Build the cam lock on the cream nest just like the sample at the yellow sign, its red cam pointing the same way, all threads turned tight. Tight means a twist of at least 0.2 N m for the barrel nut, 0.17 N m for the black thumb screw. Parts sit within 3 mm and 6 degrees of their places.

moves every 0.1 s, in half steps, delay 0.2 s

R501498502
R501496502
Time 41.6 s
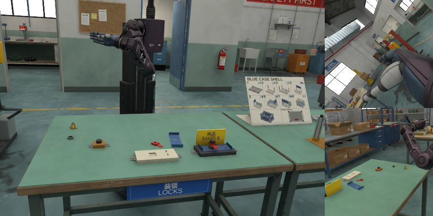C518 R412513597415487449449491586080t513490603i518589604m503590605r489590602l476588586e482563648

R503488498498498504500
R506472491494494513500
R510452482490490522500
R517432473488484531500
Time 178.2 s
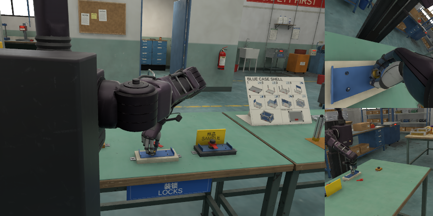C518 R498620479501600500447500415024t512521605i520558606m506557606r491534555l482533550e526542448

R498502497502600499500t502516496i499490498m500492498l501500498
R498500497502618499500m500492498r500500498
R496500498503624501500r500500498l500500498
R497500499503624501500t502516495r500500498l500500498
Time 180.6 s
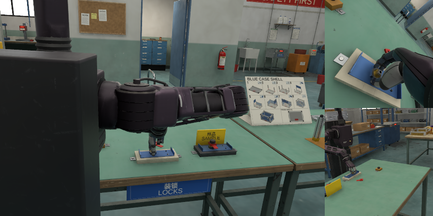C518 R498620479500600499521501598021t512523604i520557605m505557605r492536547l481535543e549550427

R499502498499604498500
R502500499500610496500e370402594
R502500499498620497500e376430573
R502500499499624498500e391456552
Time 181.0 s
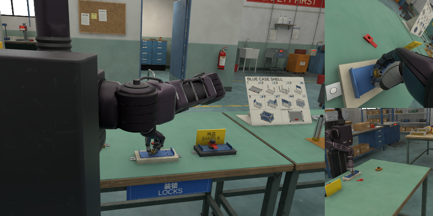C518 R498620479499600500574501567021t512523604i520557605m505557605r492536547l481535543e530537445

R502500499500612500500e424482533
R501500497499570498500
R499500498499528498500
hold
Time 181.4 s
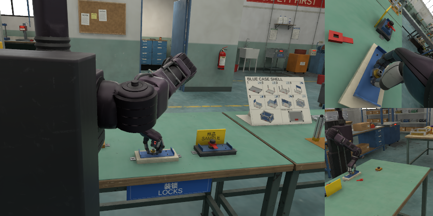C518 R498620480500600501600500498021t512523604i520557605m505557605r492536547l481535543e514531452

R499500498500500500500
Rt503515496m500493498r500501500
R499498498500498500500t501507498i499497499m500497499e496492500
R499496498500492500500t500499500i500501500m500501500r500499500e493484500
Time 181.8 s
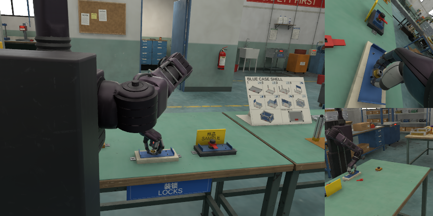C518 R498620480501600500600499492021t512523604i520557605m505557605r492536547l481535543e514532452

R499494498500480500500t500497500i500503500m500503500r500499500e484472500
R499494498500466500500t500496500i500504500m500505500
R499496498500438500500t500494500i500506500m500506500r500500502l500500501
R499498498500406500500m500504500r500499503l501498503
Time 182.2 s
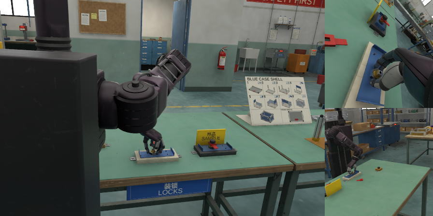C518 R498620480500600500600500504027t512519604i520559605m505560605r492535547l481535543e512527452

R499500498500384500500t501497500r500499506l501498505e560490472
R498498497500378500500l500499503e587506458
R498500497500378500500l501498503e607520444
R496498498500378500500r500500502l500499502e614524430
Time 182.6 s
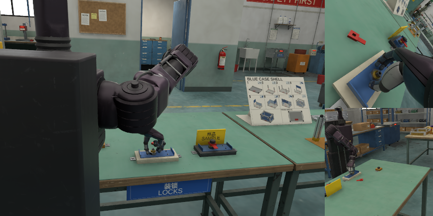C518 R499620480500600500574500567036t512515604i520564605m505564605r492534552l482534547e522525448

R496498498500378500500e609524422
R497498499501378502500r500500502l500500501e597524417
R500500500501388502500l500500501
R502498499501402502500
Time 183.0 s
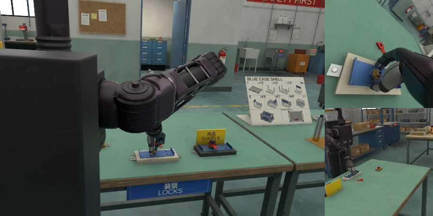C518 R498620479501600499502501600036t513515604i520564605m505564605r492534554l482532549e542529435

R500498500500414500500
R500498500500432500500
R498498501501448502500
R500498500501462502500
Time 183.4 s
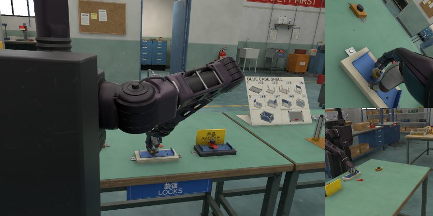C518 R498620479501600499445501584036t513515604i520564605m505564605r492534555l482532550e548531428

R500500500500466500500
R498500501500466500500
R497500502500466500500
R497498499500466500500
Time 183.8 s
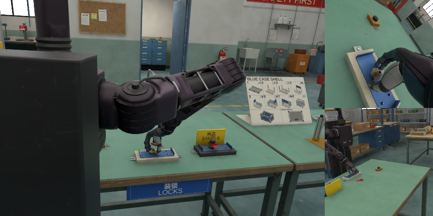C518 R498620479501600500425501566036t513515604i520564605m505564605r492534555l482532550e548531428

R498498497499456498500
R500498496499434498500
R499500498500414500500
R497500499499398503500
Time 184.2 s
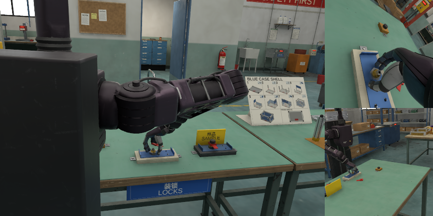C518 R499620479502600499410502543036t513515604i520564605m505564605r492534555l482532550e551541425

R496500500499386503500
R497498499500378500500e439524568
R497498499500378500500e425508576
R496498498499384498500e418486576
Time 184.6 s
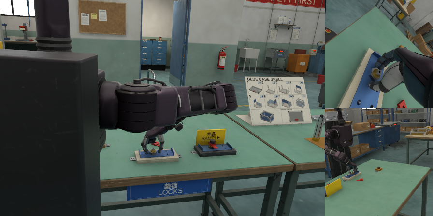C518 R499620479500600500404500473036t513515604i520564605m505564605r492534555l482532550e544550433

R496500498499394498500e406452576
R499498498501412497500
R504496502502446496500
hold
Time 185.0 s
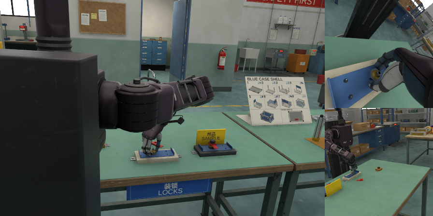C518 R498620479499600500444499417036t513515604i520564605m505564605r492534555l482532550e528544447

Re482484509
hold
R497498499
hold
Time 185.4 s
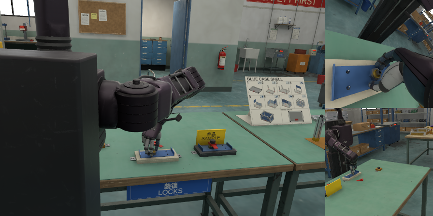C518 R499620479500600500453500412036t513515604i520564605m505564605r492534555l482532550e524540449

Rt500502500i499498500m500498500
R499500498500502500500t500512500i499488500m500489500
R498500497500504500500m500489500
R498500497500508500500t500502500i500499500m500499500e513510494
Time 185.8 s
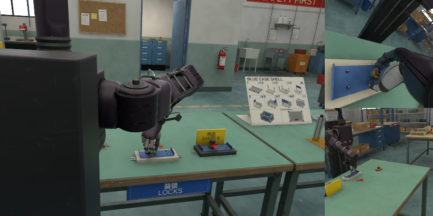C518 R498620479501600500452500412030t513518604i520561605m505561605r492534555l482532550e524540449

R498498497500510500500t501506498i500500499m500501499r500500499l501501499e515510493
R499500498500520500500t502514496i499497498m500498498r500500497l501501498e520512490
R497500499500530500500t502516495i499494498m500494497e527512486
R496502498500560500500t502516496i499491498m500492498l500500498
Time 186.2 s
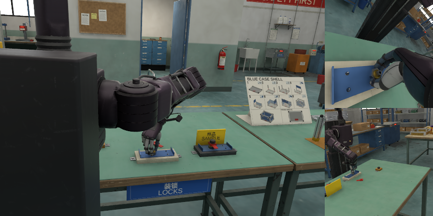C518 R499620479501600500444500417022t513523604i520558605m505558605r492534553l482533548e526542448

R496502498500592500500t501515496i499491498m500492498r500500498l500500498
R498502497500616500500r500500498
R499502498502622499500r500500498l500500498
R499502498502622499500r500500498
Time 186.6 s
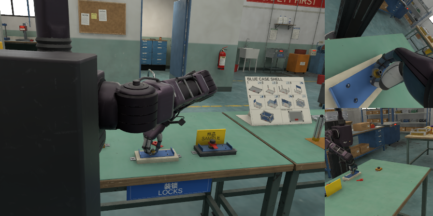C518 R498620479501600499411501455021t513523604i520557605m505557605r492534551l482533546e537542440

R498502501502622499500e571506421
R497500499501600502500r500500498l500501498e554512434
R498500501502568503500
R498502501503542501500
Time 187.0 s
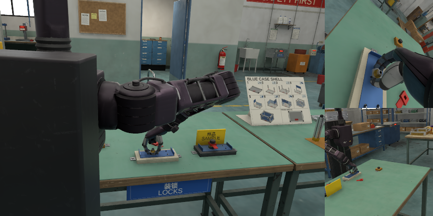C518 R498620479501600499405501530021t512523604i520556605m505557605r492534549l482534544e550542427

R498502501502532499500t502514496i499494499r499501499l500501499
R498502501500530500500t502516495i499493498
R498502501500532500500
R500502500500532500500r500501499e481458519
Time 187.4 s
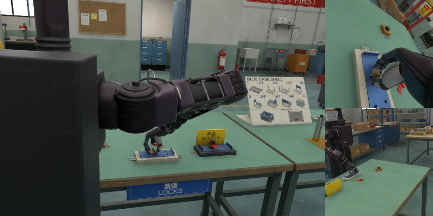C518 R498620479500600500415500553021t513523604i520557605m505557605r491535548l482535543e551538426

R499500498499532498500e489472509
R496502498499534498500
R496502498500538500500t501513497i498494499m500494498r500501500
R497502499500544500500t502515496i498494499m500493498
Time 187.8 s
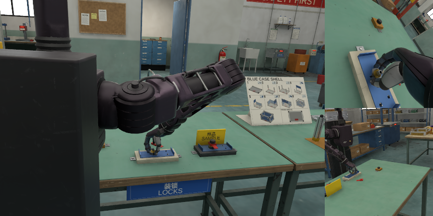C518 R498620479501600499429501570021t513523604i521556605m505557605r492535547l482535543e549533427

R500500500500546500500t503516495m500492497
R500502500502546499500i499493498
R500502500502556499500
R500502500499582498500
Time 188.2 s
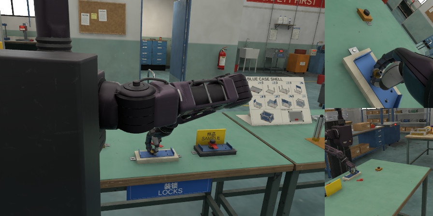C518 R498620479500600500451500587021t513523604i520557605m506557605r492536547l482535543e554543421

R498502501500608500500
R498502501502622499500e461530555
R498502501502622499500e443510575
R496502500499610498500e417458598
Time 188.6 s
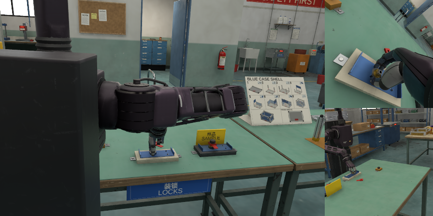C518 R498620479500600500523500597021t514523604i520557605m506557605r492536547l482535543e550550426

R497502499499604498500
R502500499498608497500
R503500498498616497500e376416581
R503500498498622497500e380440561
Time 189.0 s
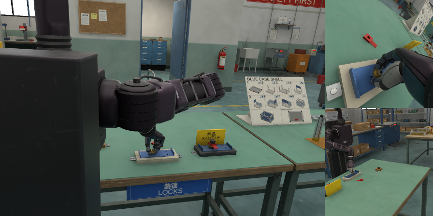C518 R498620479499600500575501566021t513523604i520556605m506557605r492536547l482535543e533539443

R502500499499622498500e406470541
R501498497499588498500
R501498497499544498500e471496511
Rt501514496i499494499m499493498
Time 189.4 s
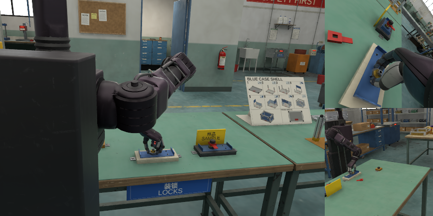C518 R498620480500600500600500495021t513523604i520556605m506557605r492536547l482535543e515531452

Rt501515496
Rt501516495
Rt501514497m500494498
R499498498500496500500t500506499i499498499m500497499
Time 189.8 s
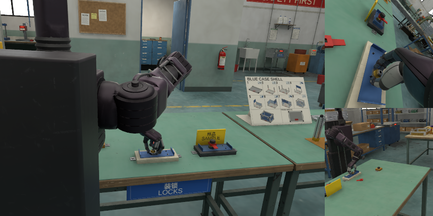C518 R498620480500600500600500492021t513523604i520556605m505556605r492536547l482535543e513531452

R498494501500492500500t500499500i500501500m500501500e496490500
R499494503500478500500t500497500i500503500m500503500e488478500
R497496502500464500500t500496500i500505500m500505500
R496498498499436498500t500494500i500506500m500506500r500498502l500499503
R496498498500410500500r500497503
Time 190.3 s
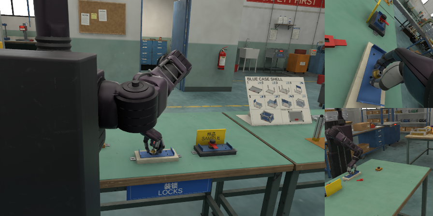C518 R499620480500600500600500502026t513520604i520558605m505558605r492536547l482535543e512528452

R498498497500392500500r500499505l500498505e553486475
R495498496500386500500i500501500r500500504e579502464
R495500496500386500500r500500503l500500502e601518450
R495500496498386501500l501500501e620534431
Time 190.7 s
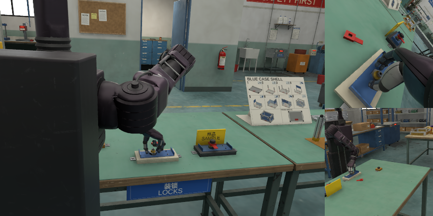C518 R498620480501600500581500558036t513515604i520563605m505564605r492534551l481533547e521525448

R497500495499386503500r500500502l501500501e624546415
R500498496501386502500l501499502e616556403
R500498496501386502500r500500502l500500501e594548408
R502498496500388500500l500500501e562528429
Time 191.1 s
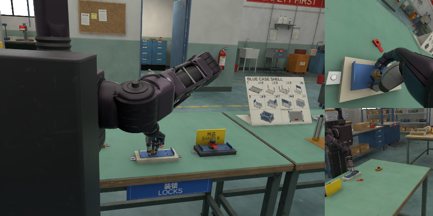C518 R497620479500600499519501598037t513514604i520564605m505564605r492534554l482533549e543533434

R502498499501408502500e532504460
R499498503502438503500e511492484
R498498501501460502500
R499500498500466500500e491480508
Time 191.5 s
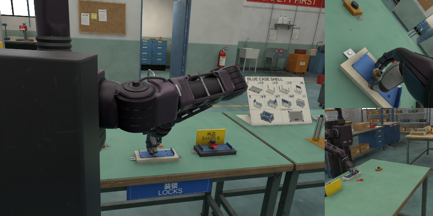C518 R498620479501600499453501588037t513514604i520564605m505564605r492534555l482533550e551535425

R499498498500468500500e491478508
R500500500500468500500
R500498500500466500500e496496505
R500500500500466500500
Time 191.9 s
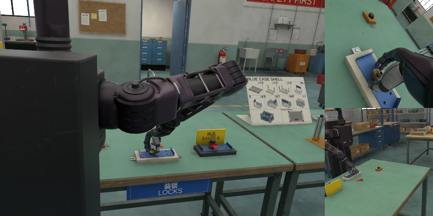C518 R498620479501600500434501575037t513514604i520564605m505564605r492534555l482533550e549531427

R497500499500464500500
R498500497500462500500
R498500497500460500500
R498500497500460500500
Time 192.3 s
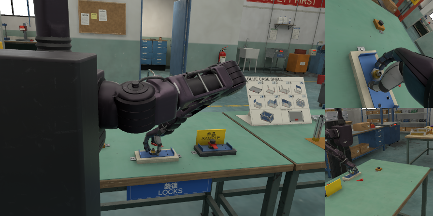C518 R498620479501600500419501558037t513514604i520564605m505564605r492534555l482533550e551537425

R499500498500458500500
R499500498500434500500
R502502499500408500500e473538536
R500502500498390501500
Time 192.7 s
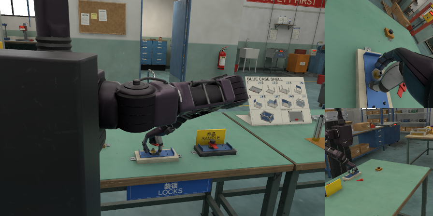C518 R498620479501600500406501534037t513514604i520564605m505564605r492534555l482533550e551545425

R500502500498384501500e439516568
R500504500500384500500
R500504500500392500500t499500500e425502569
R500504500499428498500
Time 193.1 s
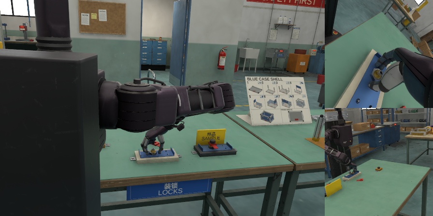C518 R499620479500600500411500455036t514514604i520564605m505564605r492534555l482533550e541549437

R500504500501466497500
R500504500t497500500
hold
hold
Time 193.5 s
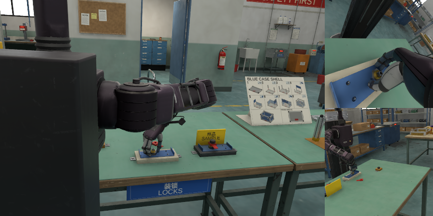C518 R499620479500600500430500429036t514515604i520564605m505564605r492534555l482533550e534549442

Rt499504500i500495500m501496500
hold
Rm500496500
Rt499504500i500496500m500496500
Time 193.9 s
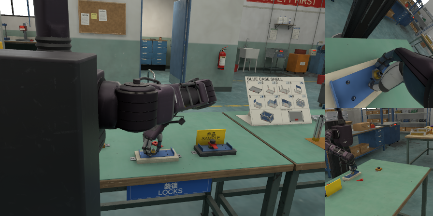C518 R499620479500600500430500429032t513516604i520561605m506561605r492534555l482533550e534549442

Ri500496500m500496500
Rt499499500i499500500m500496500
Rm500496500
Rt500507499i499497499m500498499
Rt501518496i499491498m499493497r500500498l500500498
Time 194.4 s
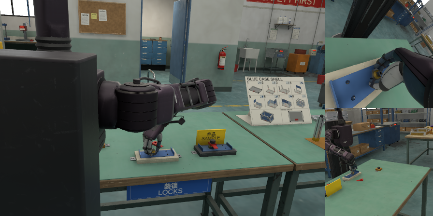C518 R498620479500600500430500429027t513517604i520558605m505557605r492534555l482533550e534549442

Rt502528491i499486496m499489495l501500498
R502504499499524498500t503527490i499486496m499487495r500500497
R499504498501566497500t503527490m500487495l501500498e541492468
R499504498501600497500i498486496m500486495r500500498
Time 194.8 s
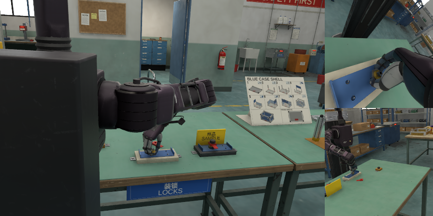C518 R498620479500600500430500429021t513522604i520556605m505556604r492534554l482533548e535549442

R498504497502616499500m500486494r500500498l500500498
R499504498502620499500i497488496r500500498l500500498e565474430
R499504498502620499500
R498504501500602500500r500500498l500500498e536472455
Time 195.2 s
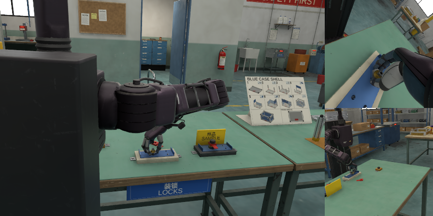C518 R498620479501600500401501484020t512522604i521553604m505556605r492534551l482533546e547546431

R498504501501572502500
R498504501501548502500
R500504500502536499500r500501499l500501499
R499504498502534499500
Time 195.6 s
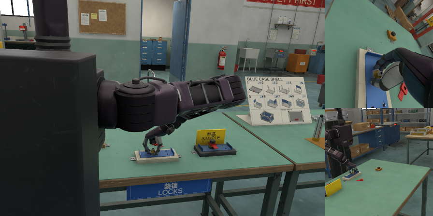C518 R498620479500600499409501542020t512522604i520553604m505555604r492533549l482533544e551541425

R500504500502532499500
R500504500500532500500e485460514
R498504497498532501500t505526490r499501499l500501499e497486502
R496504498498540501500
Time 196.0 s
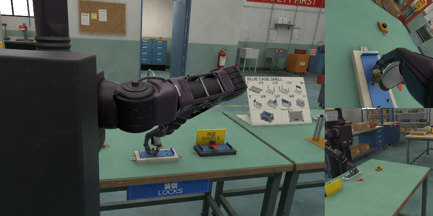C518 R498620479501600500421501561020t512522604i520553604m505556604r492534548l482534543e549533428

R499504498500550500500
R500504500502558499500
R500504500502562499500
R500504500500580500500
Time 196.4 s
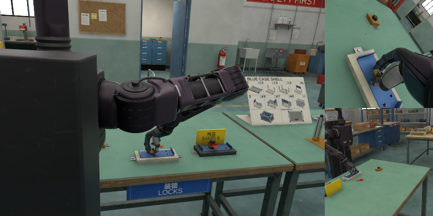C518 R498620479501600499440501580019t512522604i520553604m505556604r491535547l482535543e553541423

R498504501503596501500e489542513
R498502501503584501500
R497502499503554501500
R499502498500532500500
